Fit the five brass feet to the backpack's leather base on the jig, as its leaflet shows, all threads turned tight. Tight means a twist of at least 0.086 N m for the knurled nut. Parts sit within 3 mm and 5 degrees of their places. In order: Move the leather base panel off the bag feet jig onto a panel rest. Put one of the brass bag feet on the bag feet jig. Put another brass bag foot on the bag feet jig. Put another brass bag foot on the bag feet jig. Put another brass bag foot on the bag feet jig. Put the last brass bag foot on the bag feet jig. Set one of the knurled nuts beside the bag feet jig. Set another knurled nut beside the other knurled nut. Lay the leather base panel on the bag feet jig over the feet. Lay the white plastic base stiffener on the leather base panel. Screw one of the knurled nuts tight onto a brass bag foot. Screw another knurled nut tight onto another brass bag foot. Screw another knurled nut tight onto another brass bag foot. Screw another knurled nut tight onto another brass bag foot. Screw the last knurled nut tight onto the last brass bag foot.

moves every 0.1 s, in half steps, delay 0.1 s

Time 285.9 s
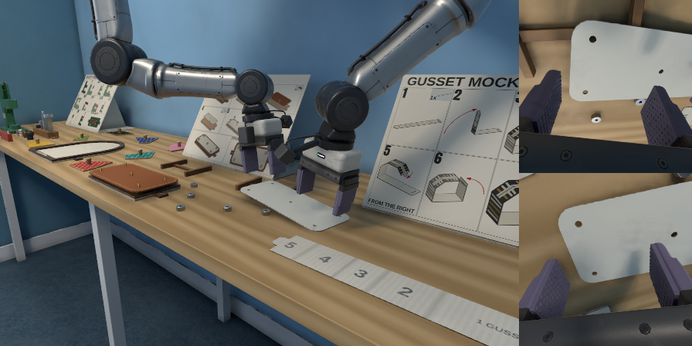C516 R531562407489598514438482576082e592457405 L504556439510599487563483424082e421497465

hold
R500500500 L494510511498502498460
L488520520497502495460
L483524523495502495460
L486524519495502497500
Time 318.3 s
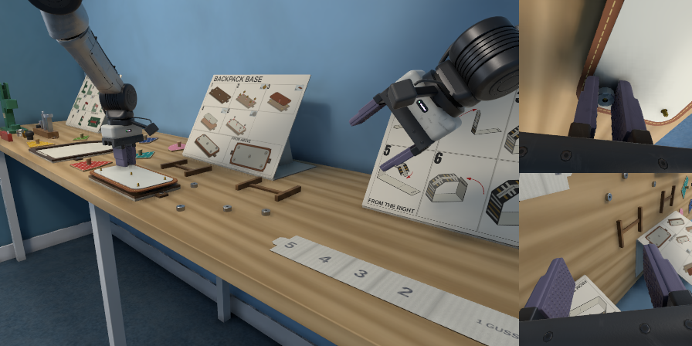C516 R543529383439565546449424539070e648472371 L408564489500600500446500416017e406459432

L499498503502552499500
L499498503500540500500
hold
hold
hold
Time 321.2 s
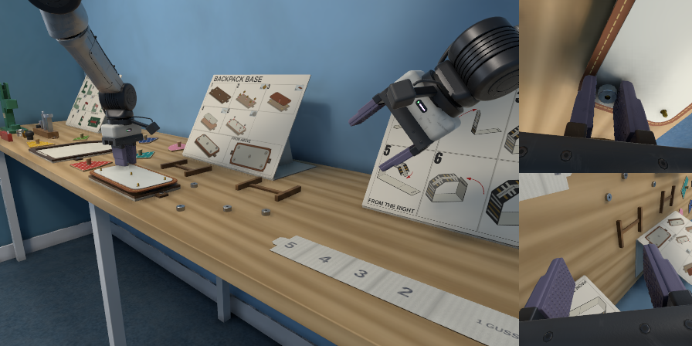C516 R543529383439564546449424539070e648472371 L407564490500600501460501408021e406459432

L502500499499402498500
L500500500500402500500
L500502500500400500500
L501500502500402500500
L500500500500402500500
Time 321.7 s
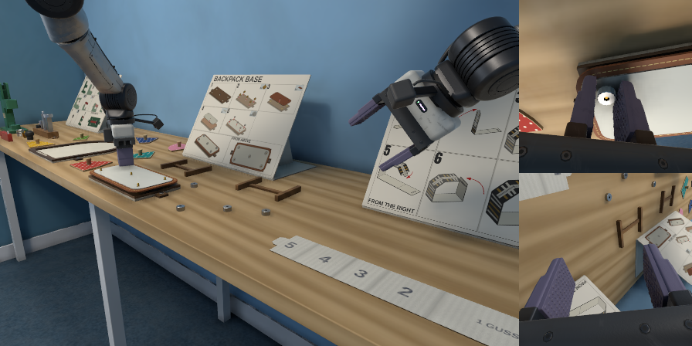C516 R543529383439565546449424539070e648472371 L408564490500600501550500413021e407461430

L500500500500400500500e501504497
L499500498500402500500
L498500501500402500500
L499500498500400500500
L500500500500408500500
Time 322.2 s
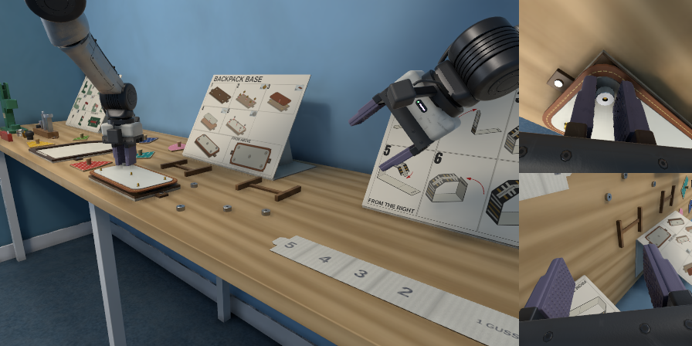C516 R543529383439564546449424539070e648472371 L407564490500600500599500488021e408463428

L500500500500444500500
L500500500500480500500
hold
hold
hold
hold
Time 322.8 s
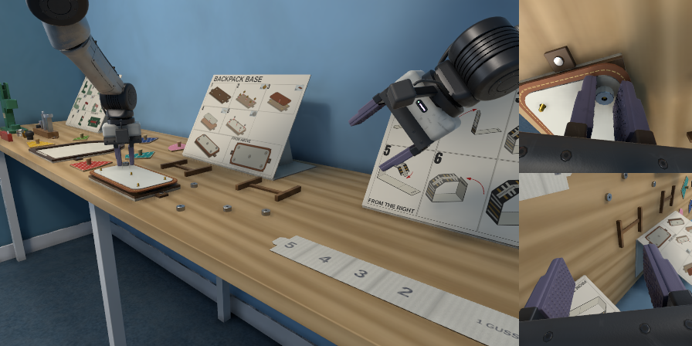C516 R543529383439565546449424539070e648472371 L408564490500600500595500532021e408465427

L500502500
hold
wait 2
L499500476
L502500457
L511500468
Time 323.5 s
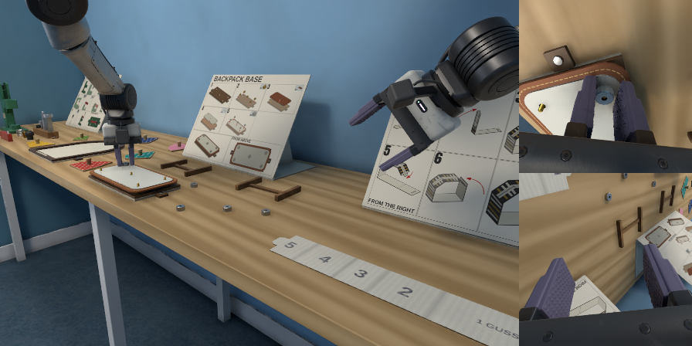C516 R543529383439564547449424539070e648472371 L408564488500600500595500532021e408464426

L519502498
L504502545
L482500578
L474496561
L477496513
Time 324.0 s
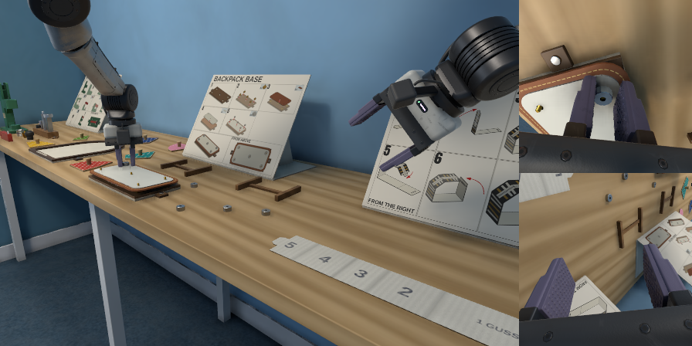C516 R543529382439565546449424539070e648472371 L407564492499600500595501533022e410466429

L494500456
L519502424e459480442
L528504438
L523502482
L506500544
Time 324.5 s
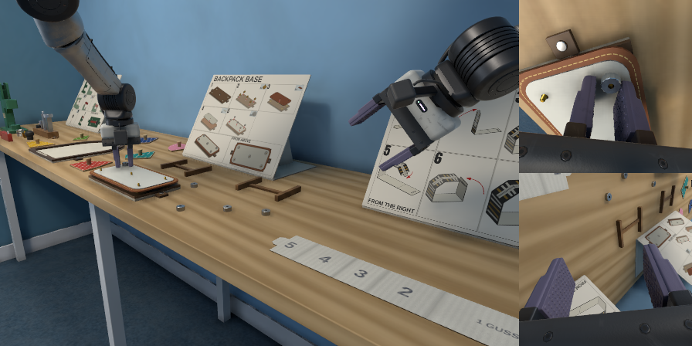C516 R543529383439565546449424539070e648472371 L409564484499600500595501532021e406463424

L483500579
L474498561
L476498516
L495500453
L518500422
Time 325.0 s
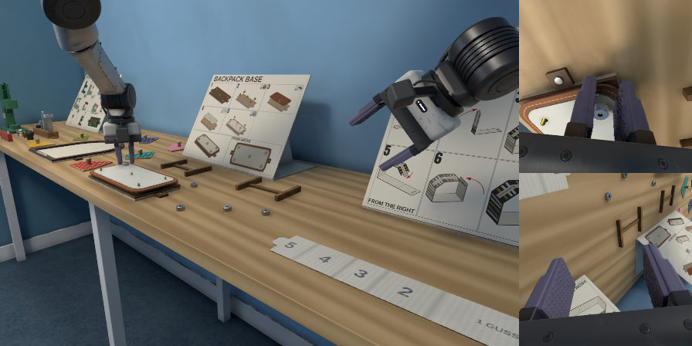C516 R543529383439564547449424539070e648472371 L405564495500600500595500532021e411466432

L525502437
L523502482
L506502544
L483500579
L474498561
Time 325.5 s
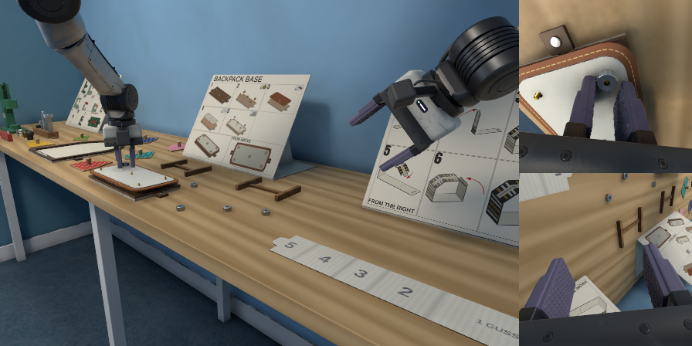C516 R543529382439565546449424539070e648472371 L409564487499600499595501533022e408465426

L476498518
L488500475
L506500457500500500479
L513502463
L508502485
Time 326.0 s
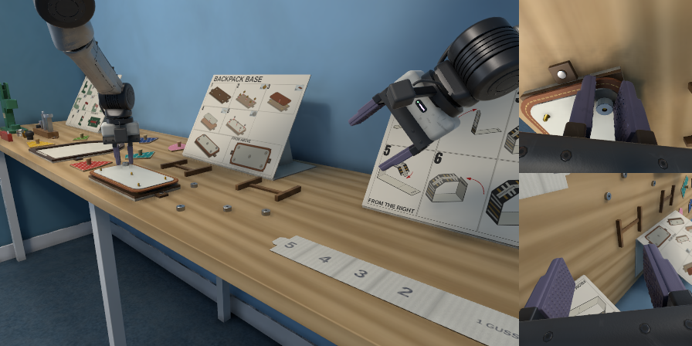C516 R543529383439564547449424539070e648472371 L406564491500600501595500532022e409465428

L505500502
hold
hold
hold
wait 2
L500500500500544500500e495490509
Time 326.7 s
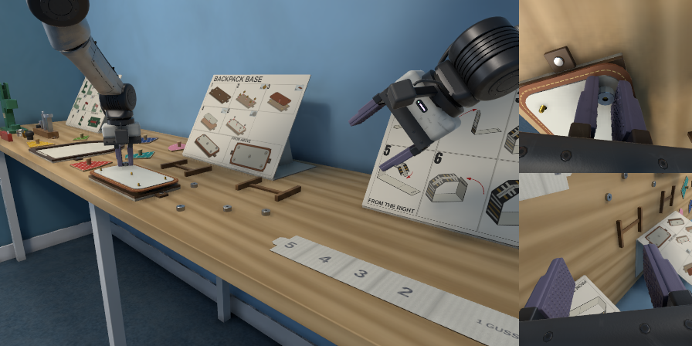C516 R543529383439565546449424539070e648472371 L407564489500600500595500532017e409465427

L500500500500590500500
L500500500500606500500
L500500500500610500500
L500500500500476500500
hold
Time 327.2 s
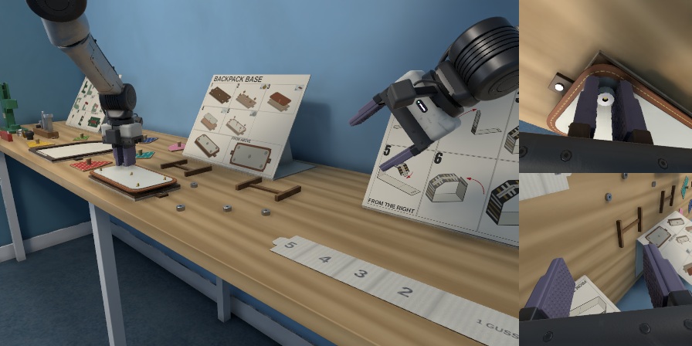C516 R543529383439565546449424539070e648472371 L408564490500600500592500460018e408463429

hold
L500500500500496500500
hold
L500500500500512500500
L500500500500552500500
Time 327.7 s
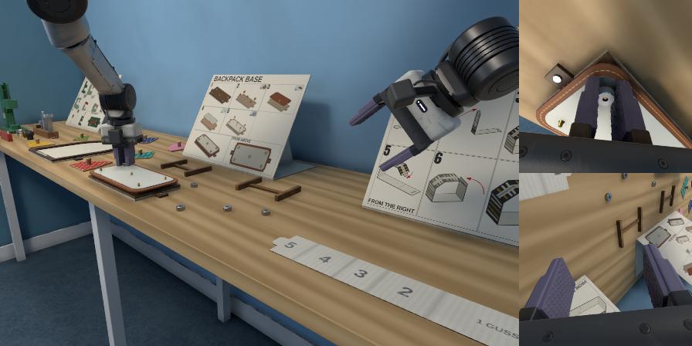C516 R543529383439565546449424539070e648472371 L407564489500600500600500491016e408464428

L500500500500580500500
L500500500500558500500
hold
L498500501500504500500
hold
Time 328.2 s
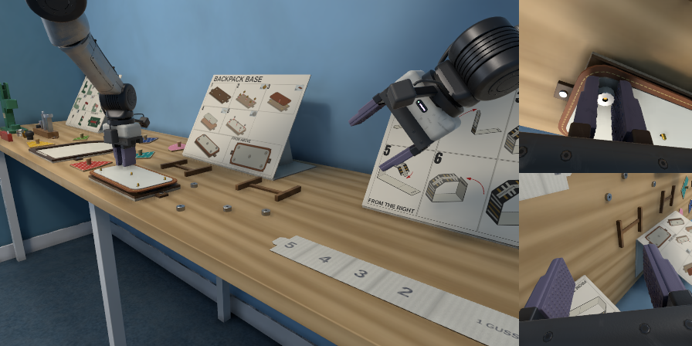C516 R543529383439565546449424539070e648472371 L408564490500600500587500451017e408463429

hold
L498500501500500500517
hold
hold
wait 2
L502500499
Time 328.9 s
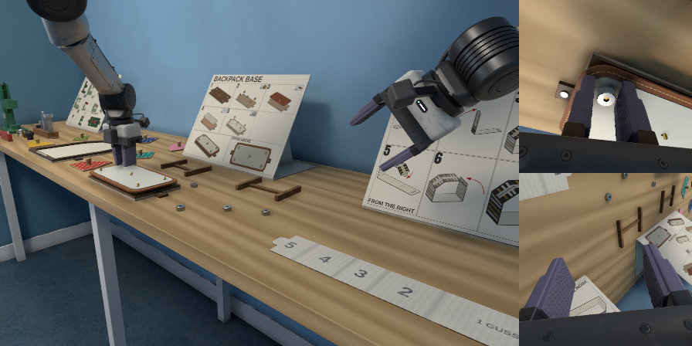C516 R543529383439565546449424539070e648472371 L407564490500600500587500450028e408463429

hold
hold
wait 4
L501500497
hold
L500500500
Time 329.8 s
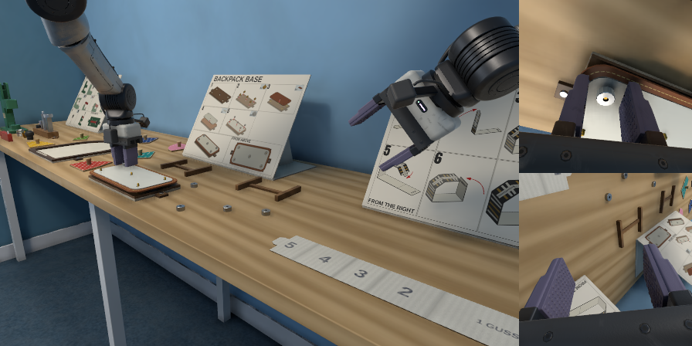C516 R543529383439565546449424539070e648472371 L408564489500600500587500450034e408463429

hold
L504496498500498500500
L515478486500490500500
L530464470500484500500
L547472455500474500500
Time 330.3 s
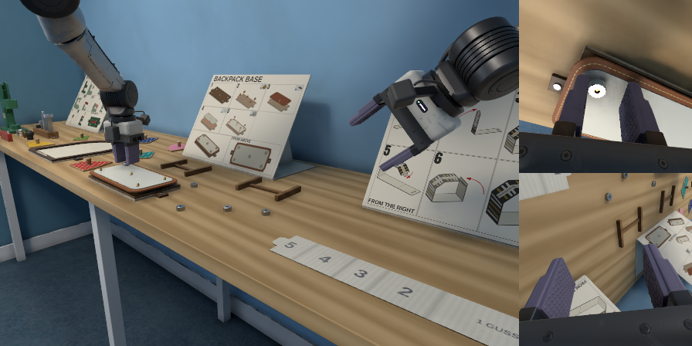C516 R543529383439565546449424539070e648472371 L410561487500600500589500455034e406461427

L563488443500468500500e478486464
L570498438500466500500
L567498437500464500500
L567498437499462498500
L568500438499464498500
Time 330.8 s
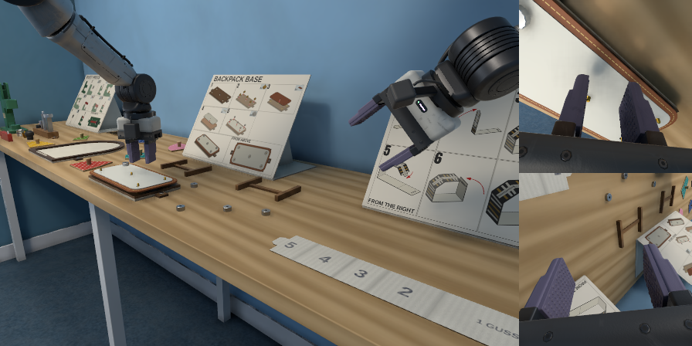C516 R543529383439565546449424539070e648472371 L427558472500600501599500484034e400458417

L568500438500464500500
L568498438500464500500
L570498438500464500500
L568500438500464500500
L568500438499464498500
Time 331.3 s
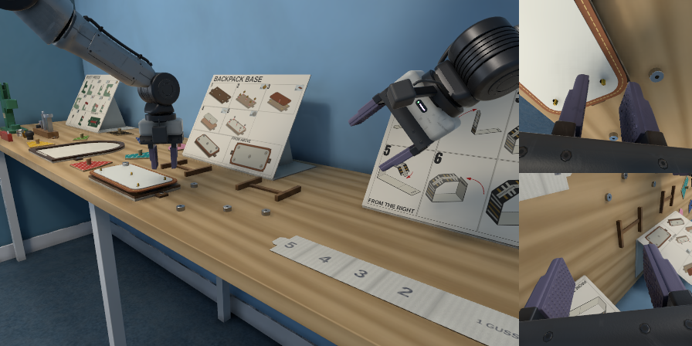C516 R543529383439565546449424539070e648472371 L446557455500600501598500518034e402462407

L567498437499464498500
L568498438500464500500
L568500438500466500500
L569502436500466500500e533530458
L571506435498464501500e538532455
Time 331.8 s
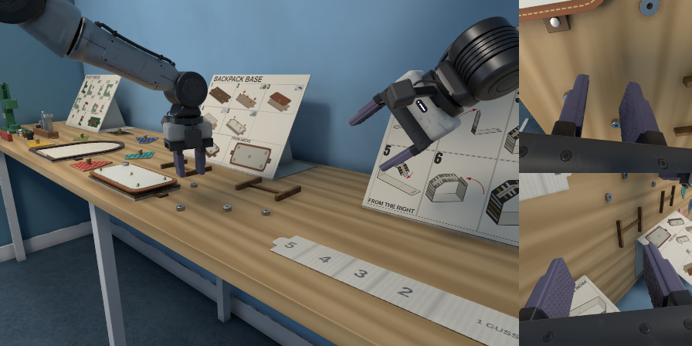C516 R543529383439565546449424539070e648472371 L464557438500600500587500549034e408469395

L574514433500466500500e549536450
L573520434500470500500
L561524442500476500500
L544522459500482500500
L523512478
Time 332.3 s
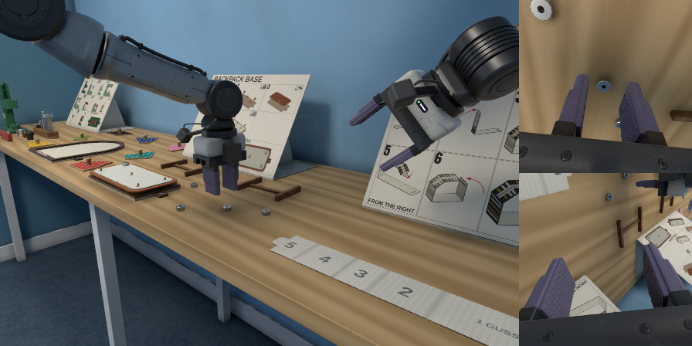C516 R543529383439565546449424539070e648472371 L483562421500600500570500571034e421478382

hold
L498500501500500500500
hold
hold
L500504500
L500518500
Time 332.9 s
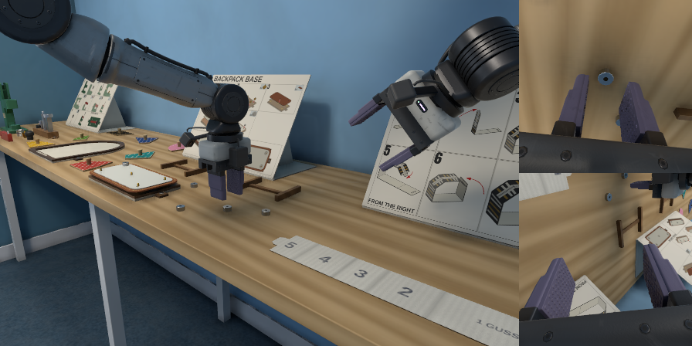C516 R543529383439565546449424539070e648472371 L484562420500600500568500573034e424479379

L503530501499500498500
L503534501
L500530500
L499516498
L500504500
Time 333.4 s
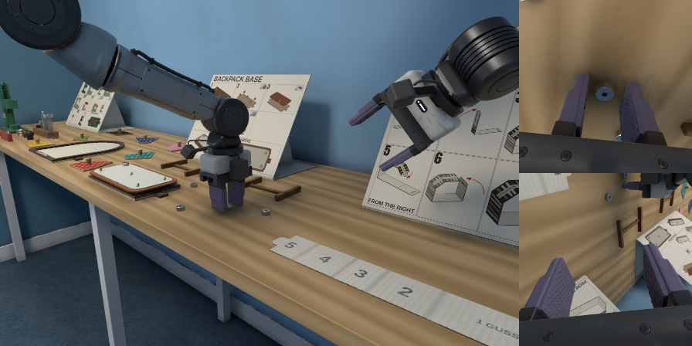C516 R543529383439565546449424539070e648472371 L485570420500600500568500573034e427482380

hold
L500500500500500500475
hold
hold
hold
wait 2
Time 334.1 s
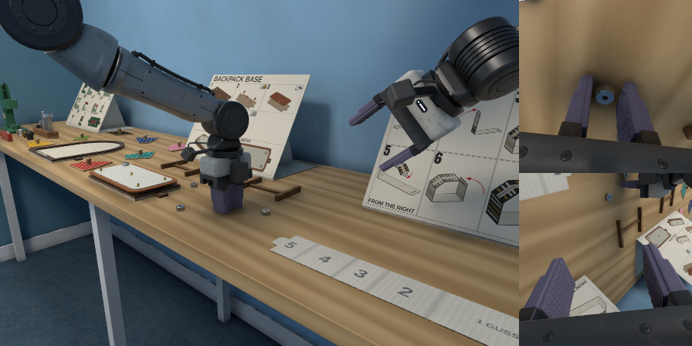C516 R543529383439565546449424539070e648472371 L485570420500600500568500573023e427482380

hold
hold
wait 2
L496468502
L490440507500496500500e469480500
L466440521500484500500e459472502
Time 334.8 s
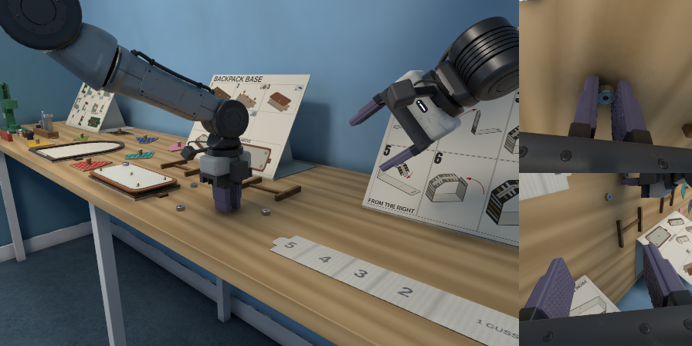C516 R543529383439565546449424539070e648472371 L485568420501600500568500573017e426481380

L442454537500472500500e458470505
L430472545500466500500e461472507
L428488548500464500500e467476509
L426494549500464500500e472478511
L424494550501464502500e475478512
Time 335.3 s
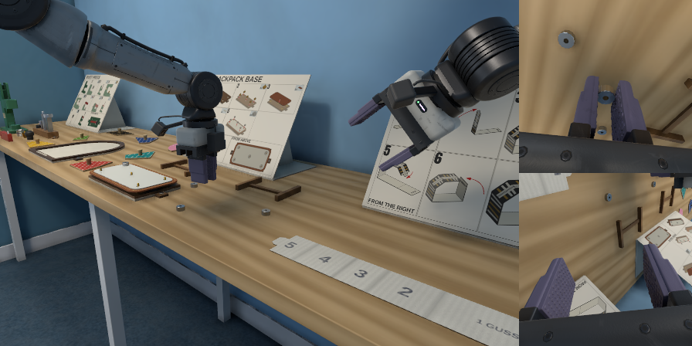C516 R543529383439564546449424539070e648472371 L470557429501600500548500588017e415473381

L425494547501466502500
L428496548500466500500
L426496549500464500500
L426494549501464502500
L425494547501464502500
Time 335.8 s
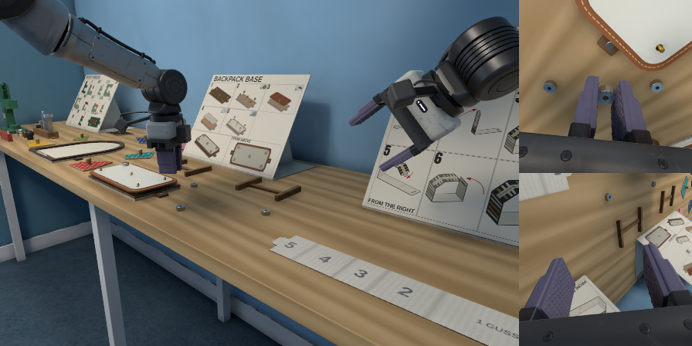C516 R543529383439564546449424539070e648472371 L449556442500600500516500599017e409468384

L425494547500464500500
L425494547500464500500e486492522
L426494549500466500500
L424494550501464502500
L425496547501464502500
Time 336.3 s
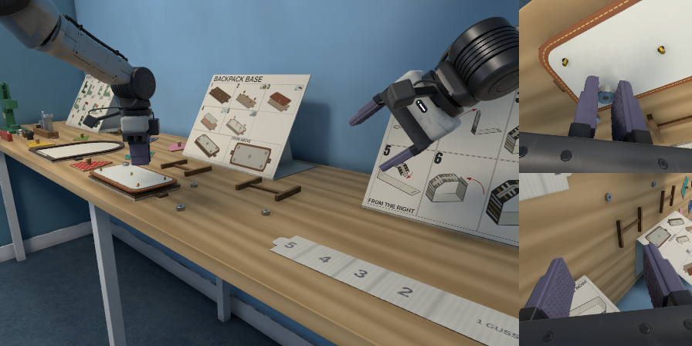C516 R543529383439564546449424539070e648472371 L429554455500600500482500598017e406466389

L425498547500464500500
L422502551500466500500
L418510555501466502500
L419516552501466502500
L432522544500472500500
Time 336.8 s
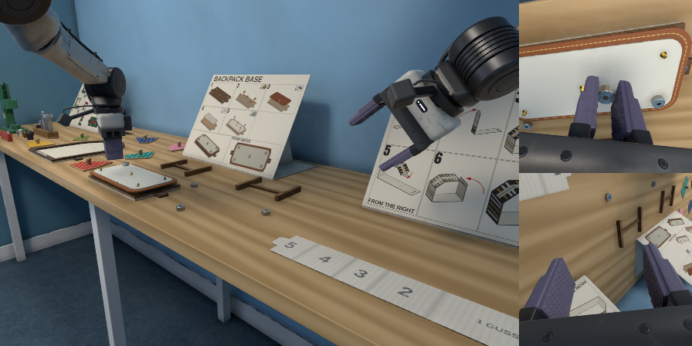C516 R543529383439564546449424539070e648472371 L407555469500600500450500587017e407468398

L448522534501482502500
L472514520501492502500
hold
L499502498
L499500498500500500500
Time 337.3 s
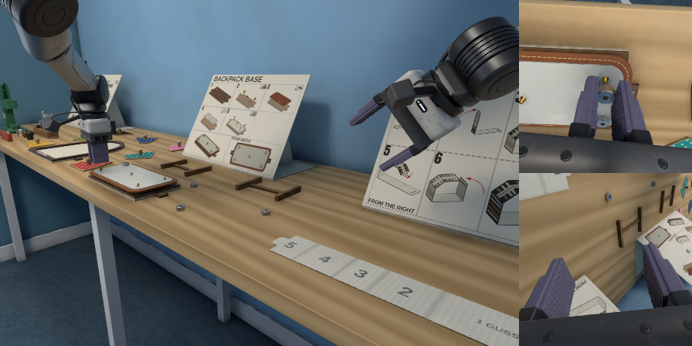C516 R543529383439565546449424539070e648472371 L395559477500600500438500578017e410472407

L500500500
hold
hold
L503510501
L504520503
L504520503
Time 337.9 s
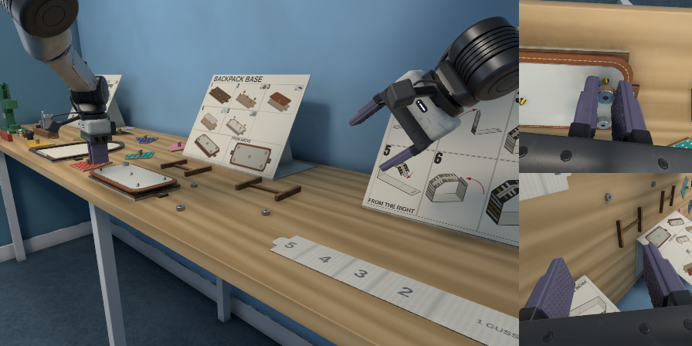C516 R543529383439564546449424539070e648472371 L395559476500600500438500578017e411472408

L501512502
L497508499
L500508500
hold
L500502500
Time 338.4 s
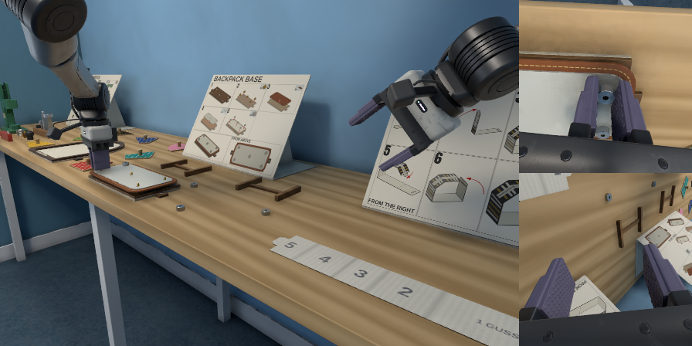C516 R543529383439565546449424539070e648472371 L396563477500600500438500578017e413474410

hold
hold
L500502500500546500500
L500502500500592500500e481480511
L500502500500608500500
L500502500500610500500
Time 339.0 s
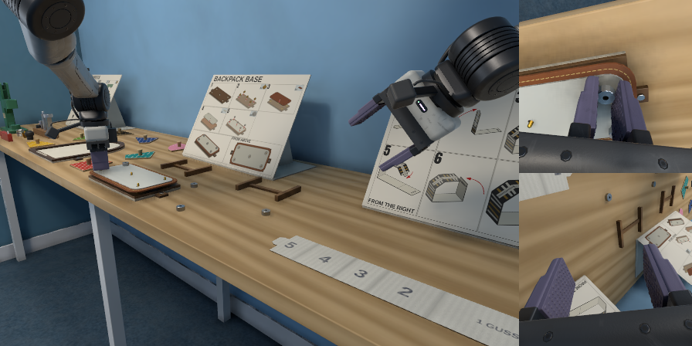C516 R543529383439565546449424539070e648472371 L396563477500600500467500594017e411472411

L500502500500610500500
L500502500500604500510
L500502500500566500504
L504502498
L516504483
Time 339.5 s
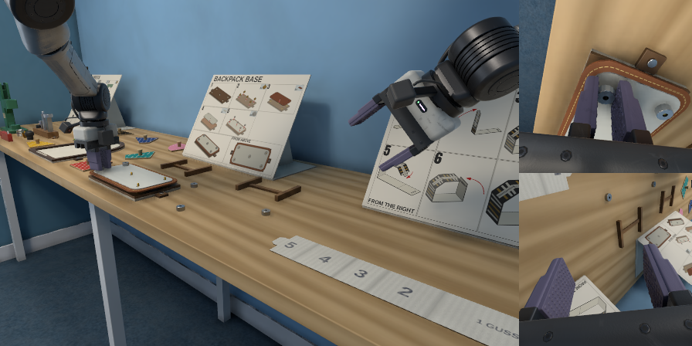C516 R543529383439564546449424539070e648472371 L396563477500600500553500585017e407468413

L528504471
L524502486
L511500514
L473500542500500500500
L438500547
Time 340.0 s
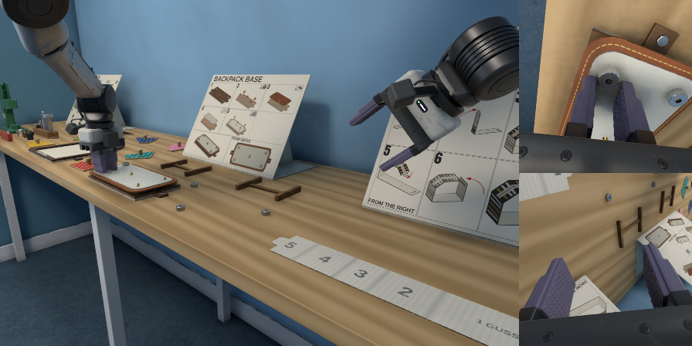C516 R543529383439565546449424539070e648472371 L400564475500600500554500584021e407468410

L445500529
L475500494
L524500462
L561500451
L556502473e490496469
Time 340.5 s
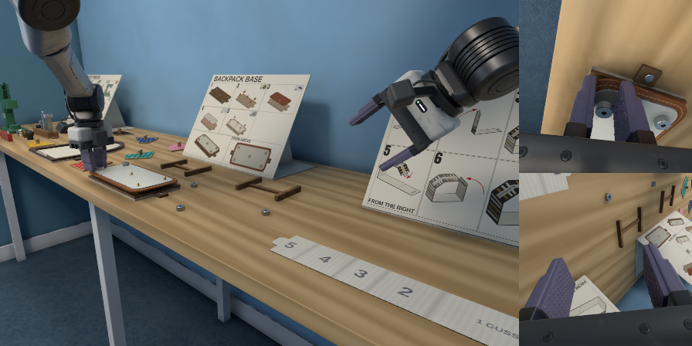C516 R543529383439564547449424539070e648472371 L393564477500600500554500584022e408468413

L526502508e502502508
L475500541
L439500549
L445498529
L473498495
